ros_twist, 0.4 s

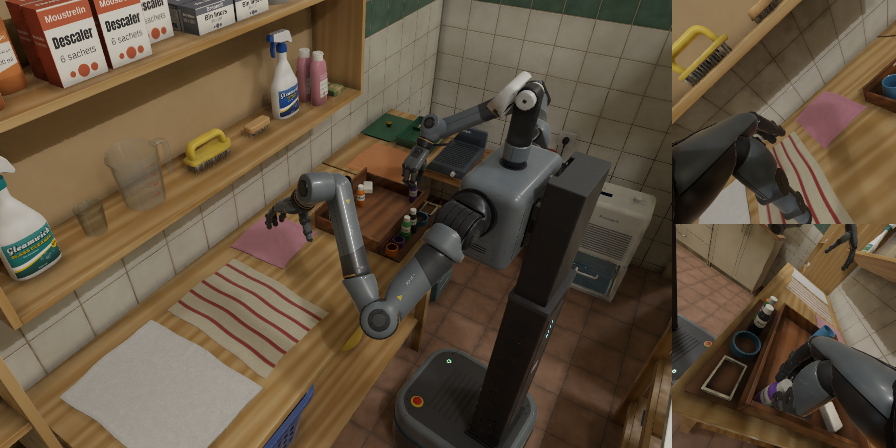R 470 -250 913, 0 -1 -100, 7 100 -1, 14, tips 17 32 123, 25 61 124, 6 63 124, -13 40 63. L 479 378 1084, 0 0 -100, -100 0 0, 96, tips 17 13 122, 29 -106 123, 6 -107 125, -18 -107 121. Base. Camera -316 1133 1969, 51 -60 -62, -77 -64 0

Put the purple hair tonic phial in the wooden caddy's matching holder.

right_twist: {linear: {x: -0.001, y: 0.001, z: 0.072}, angular: {x: 0.00, y: 0.00, z: 0.00}}
right_gripper: {position: 0.000}
right_thumb: {thumb_x: -0.002, thumb_y: 0.007, thumb_z: -0.002}
right_index: {index_x: 0.000, index_y: -0.004, index_z: 0.000}
right_middle: {middle_x: 0.000, middle_y: -0.003, middle_z: 0.001}
right_ring: {ring_x: 0.000, ring_y: 0.000, ring_z: -0.007}
left_twist: {linear: {x: 0.000, y: 0.000, z: 0.000}, angular: {x: 0.00, y: 0.00, z: 0.00}}
left_gripper: {position: 0.096}
left_thumb: {thumb_x: 0.000, thumb_y: 0.000, thumb_z: 0.000}
left_index: {index_x: 0.000, index_y: 0.000, index_z: 0.000}
left_middle: {middle_x: 0.000, middle_y: 0.000, middle_z: 0.000}
left_ring: {ring_x: 0.000, ring_y: 0.000, ring_z: 0.000}
cmd_vel: {linear: {x: 0.000, y: 0.000}, angular: {z: 0.000}}
